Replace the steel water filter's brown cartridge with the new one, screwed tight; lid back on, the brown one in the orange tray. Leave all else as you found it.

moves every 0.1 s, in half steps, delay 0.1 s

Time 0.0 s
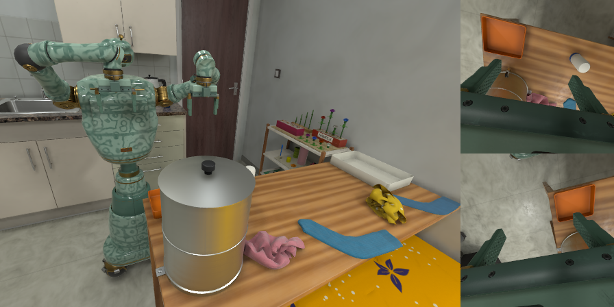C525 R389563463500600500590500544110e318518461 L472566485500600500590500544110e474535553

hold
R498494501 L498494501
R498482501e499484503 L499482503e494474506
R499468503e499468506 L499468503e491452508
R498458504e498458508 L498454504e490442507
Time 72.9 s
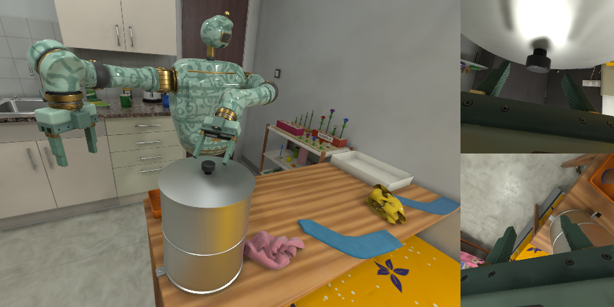C525 R409567367500600500530500596072e388526435 L489570385474567430594500465084e544533484

L558460567
R501498502 L566472572
L565478570
L558482567
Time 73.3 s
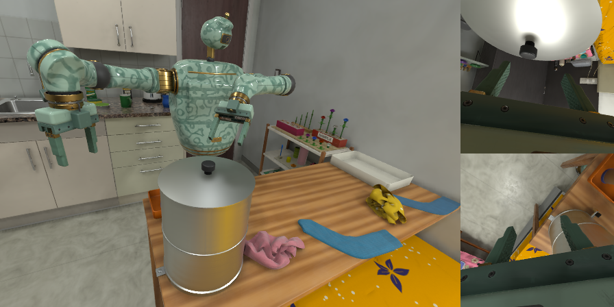C525 R409567367500600500530500596072e388526435 L503560401474566430594500465084e569524493

L547484553
L533490536
L518496520
L505498508
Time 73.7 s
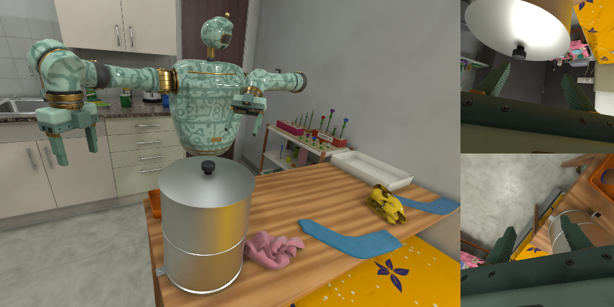C525 R409567368500600500530500596072e388526435 L511557410474566430594500465084e577523499

hold
hold
hold
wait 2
L502500499
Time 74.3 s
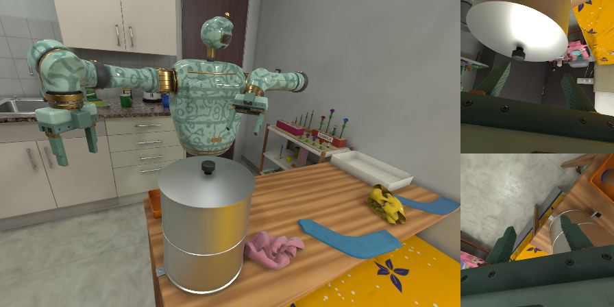C525 R409567367500600500530500596072e388526435 L512557411474567430593500464084e578523500

hold
hold
hold
hold
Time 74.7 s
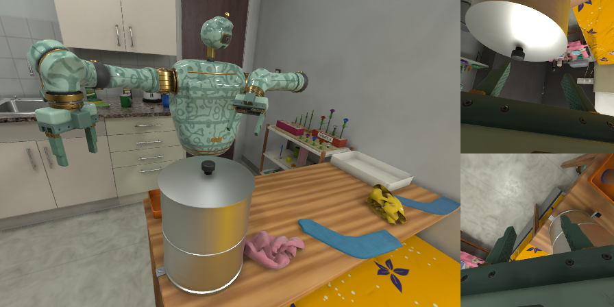C525 R409567367500600500530500596072e388526435 L512557411474567430593500464084e578523500

hold
hold
hold
hold
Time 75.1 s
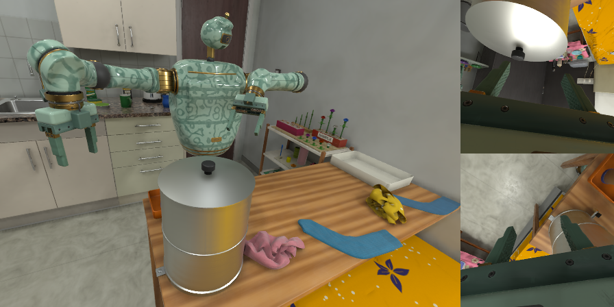C525 R409567367500600500530500596072e388526435 L512557411474567430593500464084e578523500

hold
hold
hold
hold
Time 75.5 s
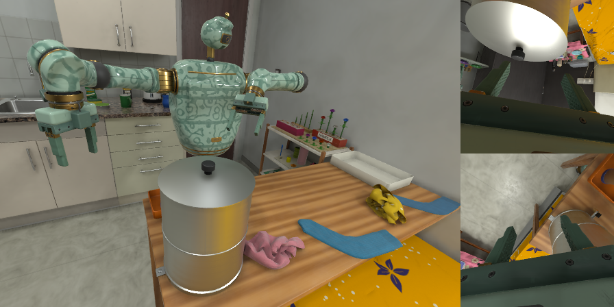C525 R409567367500600500530500596072e388526435 L512557411474567430593500464084e578523500

done
